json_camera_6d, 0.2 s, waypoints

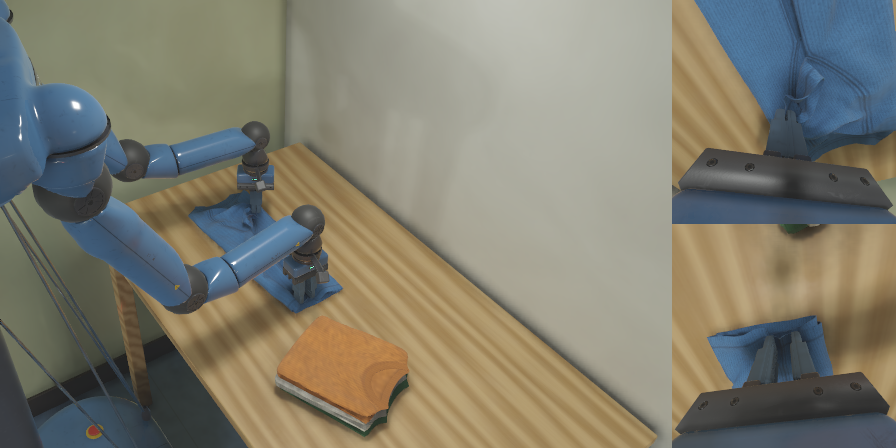R -75 167 1670, -6 77 63, -80 34 -50, 22. L -215 -48 1887, -6 77 64, -100 -1 -7, 2. Base. Camera 2016, 6 -77 -64
{"right": {"position": [-0.075, 0.167, 1.670], "rotation": [0.601, 0.537, -0.592, -0.797, 0.345, -0.497], "gripper": 0.022}, "left": {"position": [-0.215, -0.048, 1.887], "rotation": [0.046, 0.641, -0.766, -0.997, -0.014, -0.072], "gripper": 0.002}, "base": [0.000, 0.000, 0.000]}

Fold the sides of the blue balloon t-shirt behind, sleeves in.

{"right": {"position": [-0.076, 0.167, 1.670], "rotation": [0.601, 0.537, -0.592, -0.797, 0.345, -0.497], "gripper": 0.013}, "left": {"position": [-0.215, -0.047, 1.887], "rotation": [0.047, 0.641, -0.766, -0.997, -0.014, -0.073], "gripper": 0.000}, "base": [0.000, 0.000, 0.000]}
